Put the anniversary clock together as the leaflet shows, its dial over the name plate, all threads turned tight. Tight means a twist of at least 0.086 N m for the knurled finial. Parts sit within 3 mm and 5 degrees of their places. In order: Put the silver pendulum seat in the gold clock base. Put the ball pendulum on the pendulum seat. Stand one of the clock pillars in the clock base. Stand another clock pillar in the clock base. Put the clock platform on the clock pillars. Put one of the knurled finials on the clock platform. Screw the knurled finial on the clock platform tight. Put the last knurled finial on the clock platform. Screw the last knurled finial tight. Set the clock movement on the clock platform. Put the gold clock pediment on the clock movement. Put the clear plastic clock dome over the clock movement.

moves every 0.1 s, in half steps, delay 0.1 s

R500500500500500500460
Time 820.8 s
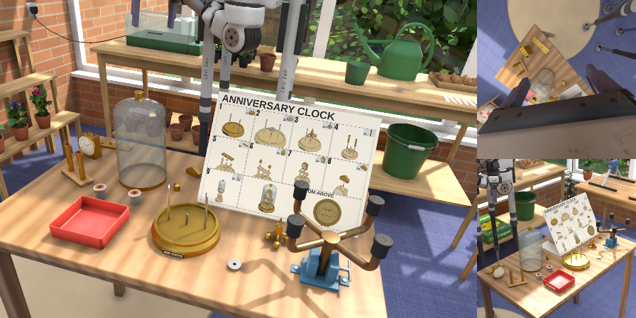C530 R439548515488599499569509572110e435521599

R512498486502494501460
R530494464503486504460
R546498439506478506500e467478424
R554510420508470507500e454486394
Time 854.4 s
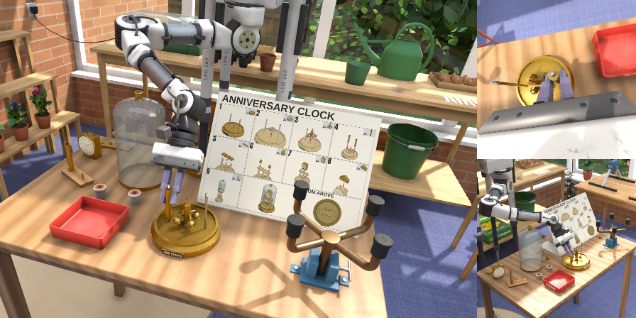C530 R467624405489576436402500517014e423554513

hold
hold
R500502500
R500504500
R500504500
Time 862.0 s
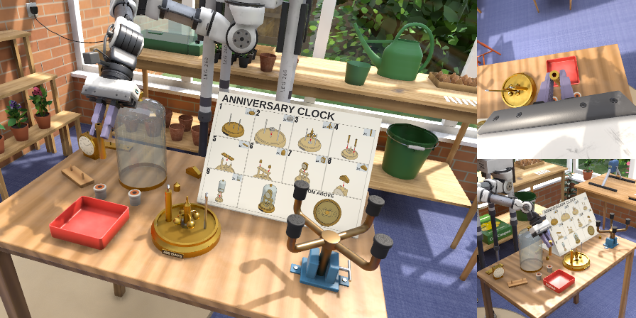C530 R431590416490573433401500515014e418532542

R603492464498472499500e509500452
R605496465498472499500
R606498468498472499500
R606504470498474499500
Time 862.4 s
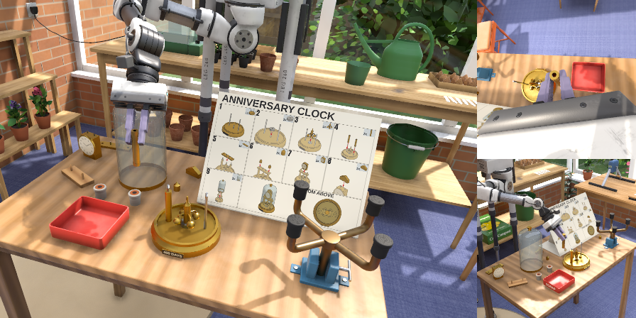C530 R453589408504573432400500494014e420532531

R604508471497474501500e515510444
R600512474496476500500e517510445
R591516478497478498500e517514450
R573520484498484499500
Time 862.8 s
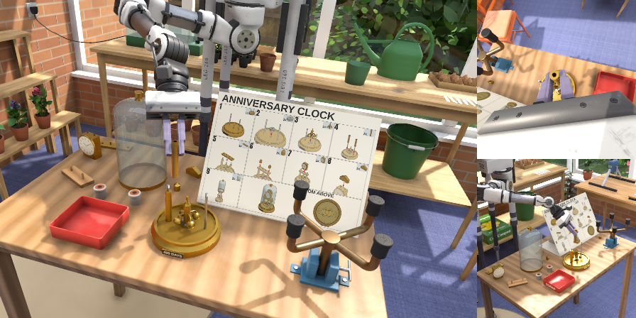C530 R475590401517572432403499476014e423535519

R553520488498488499500
R529516493
R513512498498496499500
hold
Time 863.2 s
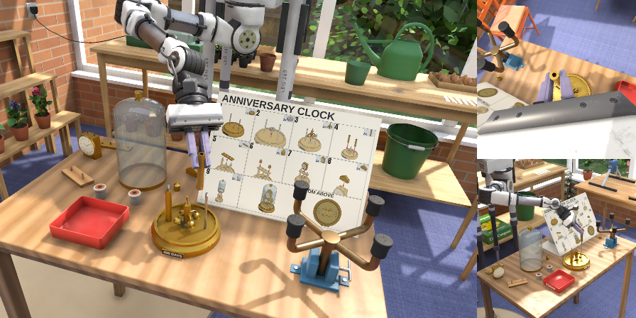C530 R486594399523571433406500467014e425538512

R500502500
hold
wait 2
R510504506
R519510511
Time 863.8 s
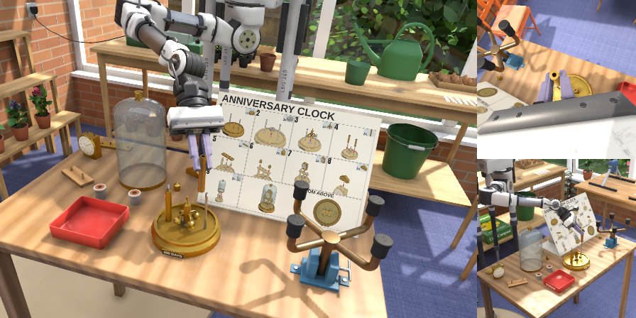C530 R487595399524570433406500466014e425539512

R517514510
R507516504
R500514500
R498510499
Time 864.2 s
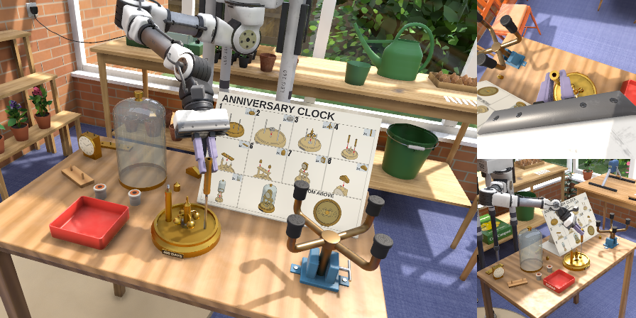C530 R490598400524570433406500466014e425541512

hold
hold
hold
R500526500
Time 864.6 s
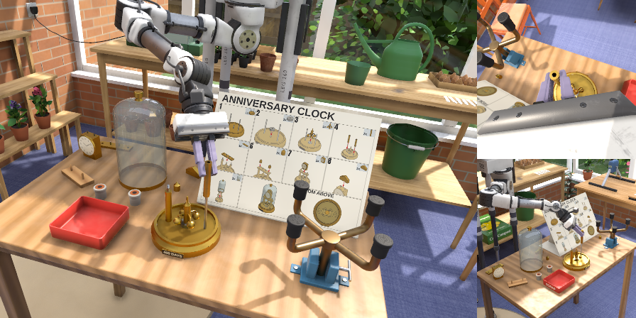C530 R490599400524571433406500466014e425542511

R500552500
R499576502
R500606500
R501592494504500500500
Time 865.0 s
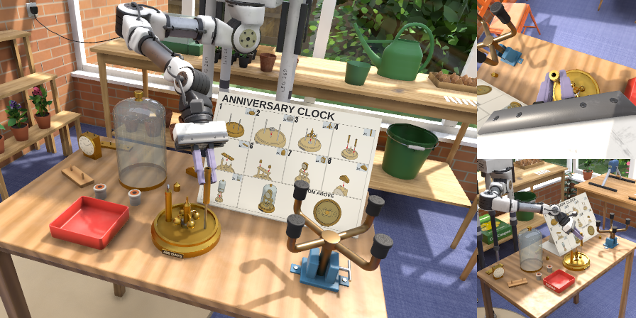C530 R490609400524570433406500466014e424546511

R500560500
R500544500
R500534500
R500522500
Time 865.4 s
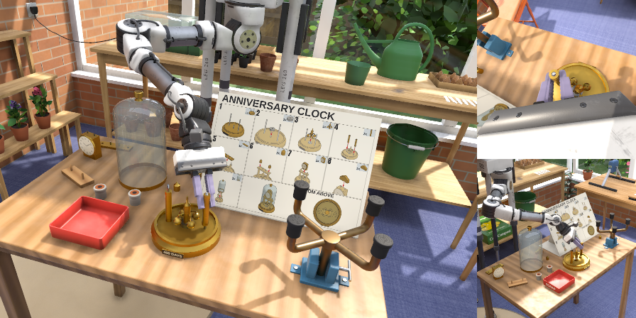C530 R490622400524571434406500466013e425556509

R500512500
hold
hold
hold
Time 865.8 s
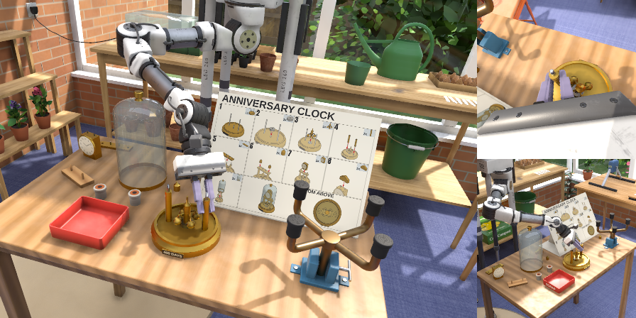C530 R490624400524571434406500466013e425559509

R500502500
R500506500
hold
hold
R500506500502500501511
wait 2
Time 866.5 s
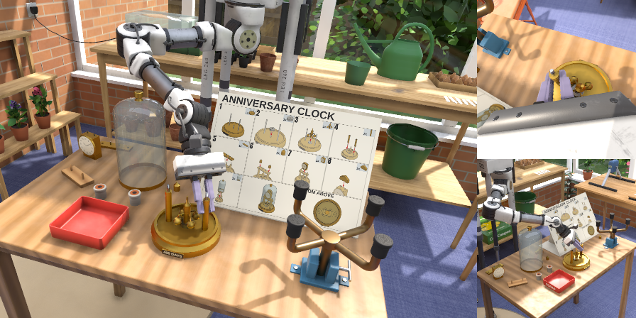C530 R490624400524571433406500466013e425559509

R500506500500500500500
hold
hold
R496484507
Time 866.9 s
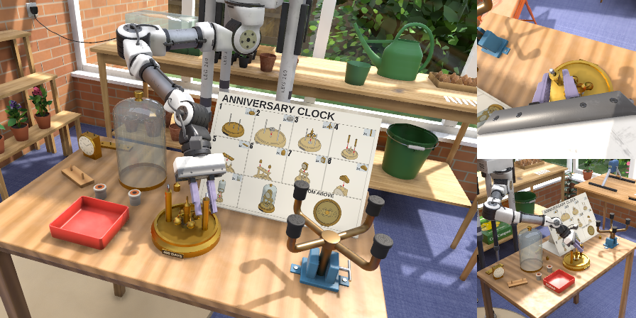C530 R490625400524571433406500466024e425559509

R493458517
R490432526500500500528
R487418532500502500500
R474412529502508501500
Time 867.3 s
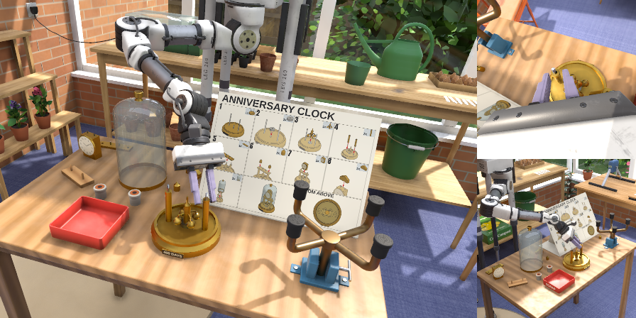C530 R489617403524571433406500466024e423553512

R459406523503520499500
R444408521503530499500e495430541
R433418524504534500500
R427430528506536501500
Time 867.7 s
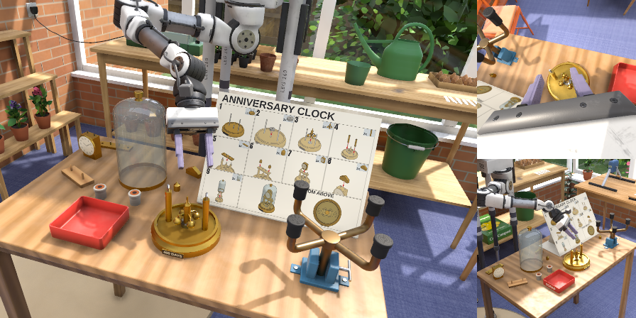C530 R480598409515571432402500479052e421539521

R422440532506538501500
R421450538504540500500
R423458544504540500500
R422466548507538499500e491494548
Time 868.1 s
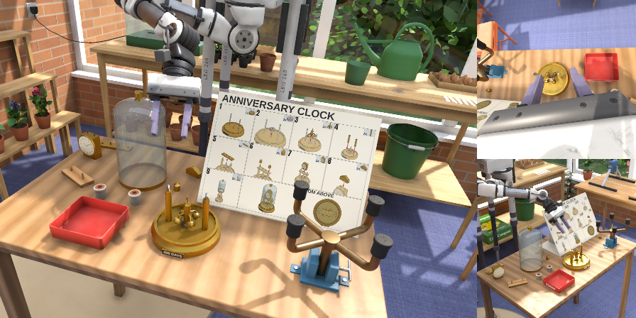C530 R465584416496574433400500506052e421529531

R420474552507538499500e490504547
R421482554505538498500e496494548
R424488558505538498500e502480549
R426494562505538498500e496500548
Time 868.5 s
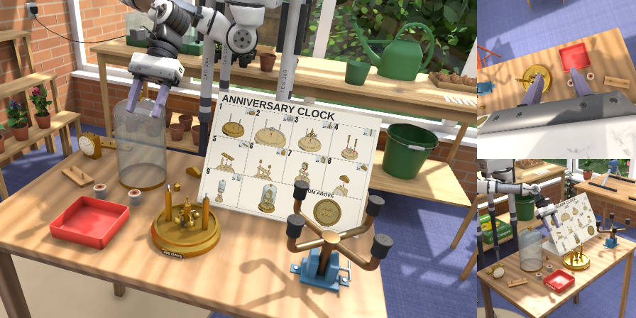C530 R448578427479577440406500533052e419527542

R427498564505538498500e491520545
R429504565504540497500e493518544
R430510566504540497500e499504546
R433516570504538497500e503500543
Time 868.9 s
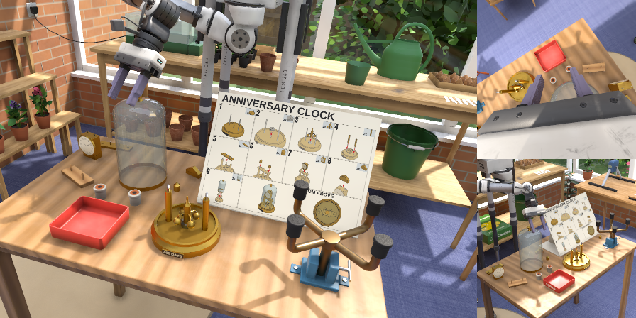C530 R433578440465580451419500558052e418529552

R436522572504538497500e504498546
R441530572504538497500e503500543
R444536574504538497500e504504541
R449542574501540498500
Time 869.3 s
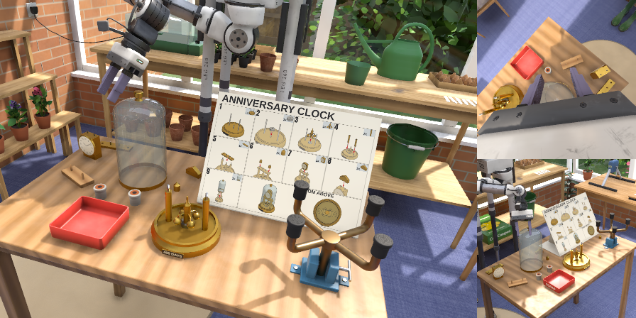C530 R419582456455581464438500579052e419529562

R455548576500540500500
R459554576500538500500
R465560574502538501500
R472568574502538501500
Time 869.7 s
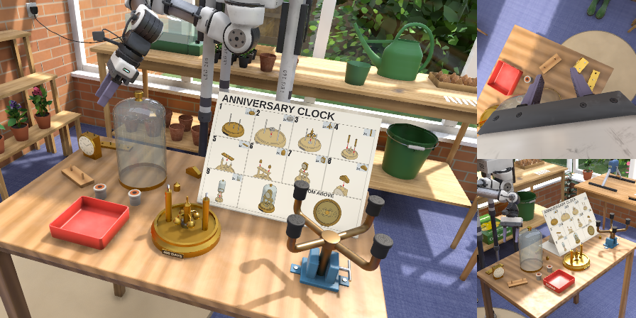C530 R410592472447582478463501593052e419532571

R479576573501540503500
R487584571500538504500e496534511
R495590566499536506500
R506592559501534507500e491536488
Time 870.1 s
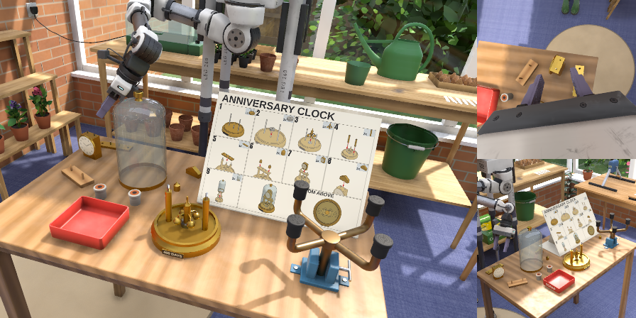C530 R405608487442581494490500600052e419539575

R514592549501530507500e489538478
R516582537501524507500e489544478
R518568524502518505500e490546476
R514548515500512504500
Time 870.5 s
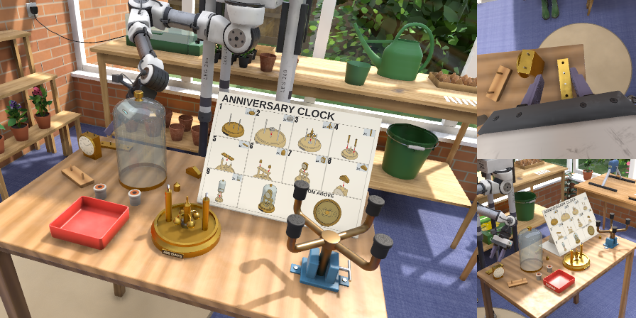C530 R407627497438578507512500599052e417548572

R508528507
R503514504500502500500
hold
hold
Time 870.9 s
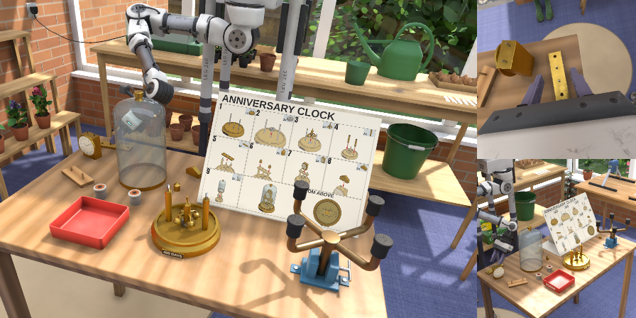C530 R409634500437577511518501598052e416553570

R501500498
hold
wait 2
R492514502
R486528504
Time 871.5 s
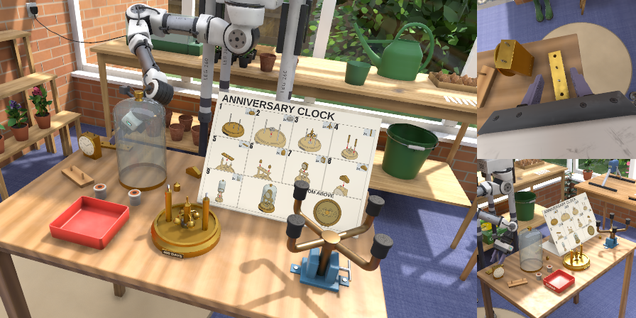C530 R409635499437577511518500598052e416553569

R484532505
R486526504500502500460
R492518502500502500460
R496510500500500500460
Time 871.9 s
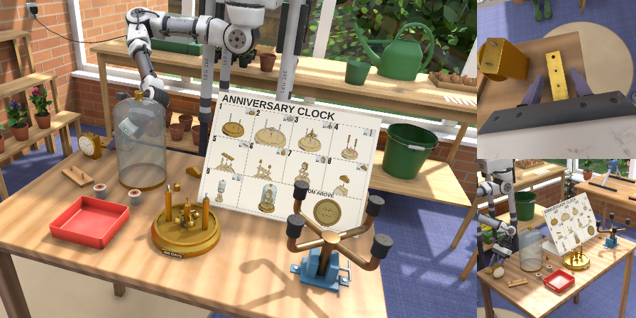C530 R406641500437577512519500598052e416556570

hold
R500500500500500500460
R500500500500500500466
hold
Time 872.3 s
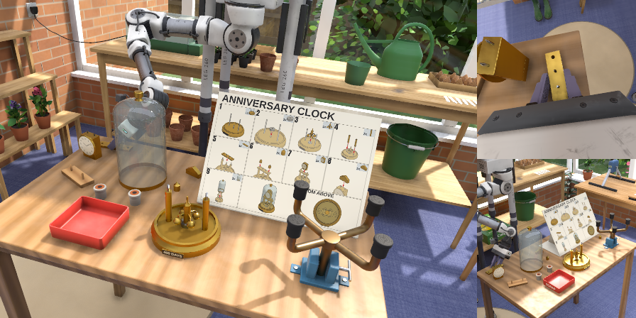C530 R406642500437577512519500598030e416557570

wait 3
R500474500
R499444497
R497414489
R497398477501500498500
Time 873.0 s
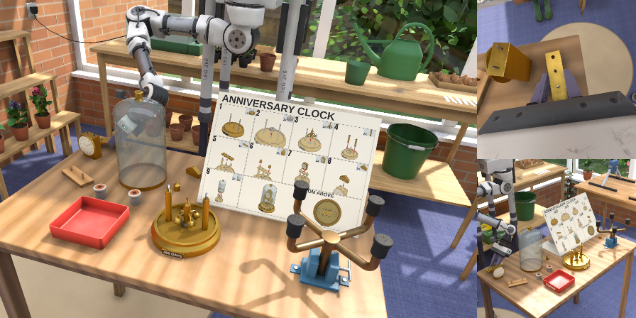C530 R406636500437577512518500598029e416553571

R496392466500500496500
R496396459
R497400452499498497500
R501402445498498495500e503452467
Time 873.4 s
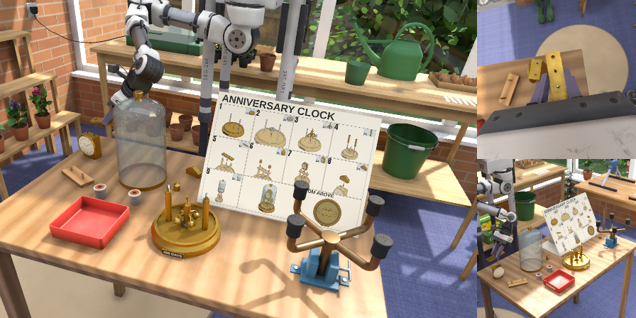C530 R405615494439578512518500598029e417542570

R503406437498500495500
R507412431498500495500
R514420423498498495500
R518426419498498495500
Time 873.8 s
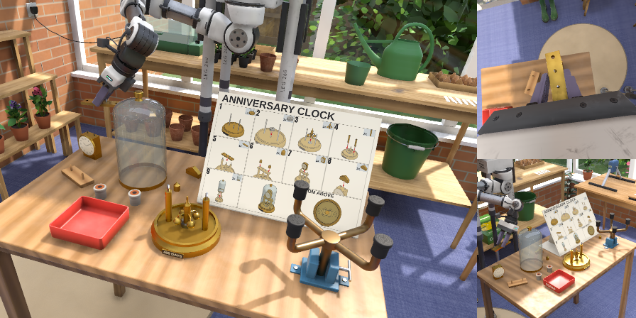C530 R405595481442581510518500598029e417534561

R526436414498500495500e508474417
R533446409498500495500e512478406
R542460405e515486400
R551474402499500497500e519490401
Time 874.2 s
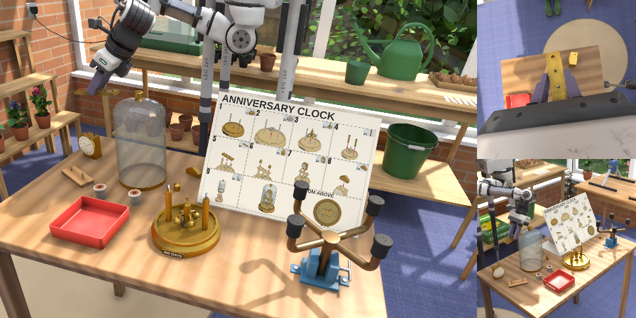C530 R411581463446584510517500599029e419529544

R557488403
R562498406498500499500
R566510411
R569518415499502502500e545498404
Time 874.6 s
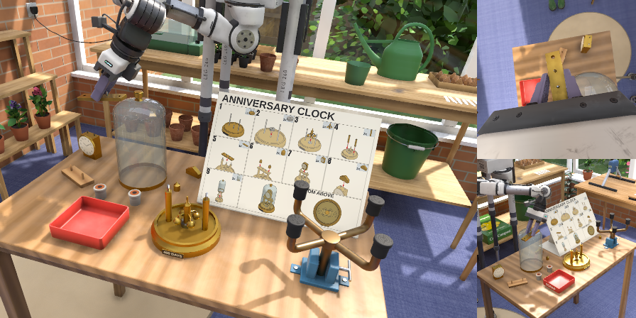C530 R422578442448585510517499598029e424528522

R573524419e554486409
R574528422498502503500e556498412
R574534427498502503500e555518414
R574538429500502504500e559528416
